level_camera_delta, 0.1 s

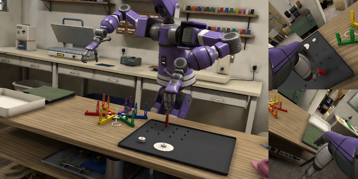R -280 267 2002, 0 100 0, -56 0 -83, 96, tips 15 -12 123, 21 106 124, 4 106 125, -13 107 122. L 203 375 1369, 0 100 0, 40 0 92, 21, tips 15 -22 124, 15 -72 125, 6 -43 74, -10 -40 66. Base. Camera 489, 2 22 98, 100 -9 0

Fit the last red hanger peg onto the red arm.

R500500500500500500500 L503517498500501500501t500501500i500500500m500500500r500501499 B500500500
